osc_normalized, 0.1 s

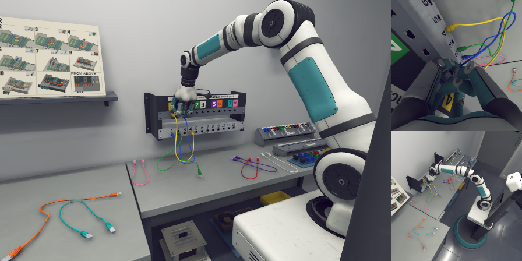R 726 114 1115, 30 3 -95, -14 99 -2, 5, tips 0 -4 140, -14 5 115, 6 9 139, -7 16 142, 20 7 90. Base. Camera -142 447 1308, 87 -40 -27, -41 -91 2

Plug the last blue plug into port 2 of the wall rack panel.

[0.001, 0.005, 0.000, 0.003, -0.005, -0.029, 1.00, 0.000, 0.000, 0.000, 0.000, 0.000, 0.000, 0.000, 0.000, 0.000, 0.002, 0.000, 0.006, 0.000, 0.000, 0.000, 0.000, 0.000, 0.000]
